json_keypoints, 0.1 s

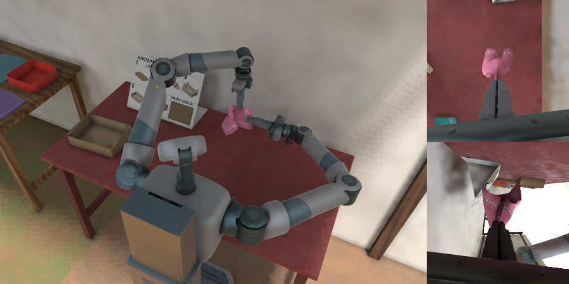R 649 -8 1006, -3 100 0, -100 -3 0, 2. L 647 45 1067, 0 0 -100, 100 4 0, 2. Base. Camera -619 -412 2158, 64 30 -70, 44 -90 2
{"right": {"points": [652.6, -127.5, 1005.9, 660.1, -7.3, 1006.2, 638.2, -7.9, 1006.3]}, "left": {"points": [647.0, 45.2, 1186.7, 658.1, 45.7, 1066.7, 636.4, 45.0, 1066.7]}, "base": [0.0, 0.0, 0.000]}

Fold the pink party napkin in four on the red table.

{"right": {"points": [653.1, -127.7, 1006.4, 661.9, -7.4, 1006.6, 637.4, -8.1, 1006.7]}, "left": {"points": [647.0, 45.0, 1186.7, 657.2, 45.6, 1066.7, 637.2, 44.8, 1066.7]}, "base": [-0.2, 0.0, 0.000]}
